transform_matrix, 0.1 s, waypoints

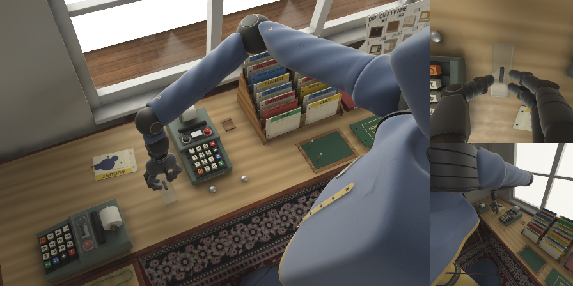R 687 22 78, -1 0 -100, 48 88 0, 27, tips 0 -26 177, 15 24 178, -15 24 178. Base. Camera 177 454 1357, 30 -45 -84, -80 -60 3
matrix: -0.880 0.475 -0.005 0.687 0.475 0.880 -0.003 0.022 0.003 -0.005 -1.000 0.078; gripper: 0.027; thumb: 0.000 -0.026 0.177; index: 0.015 0.024 0.178; middle: -0.015 0.024 0.178
base: 0.000 0.000 0.000

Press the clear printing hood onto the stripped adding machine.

matrix: -0.878 0.478 0.000 0.688 0.478 0.878 -0.002 0.024 -0.001 -0.002 -1.000 0.076; gripper: 0.026; thumb: 0.000 -0.025 0.178
base: 0.000 0.000 0.001
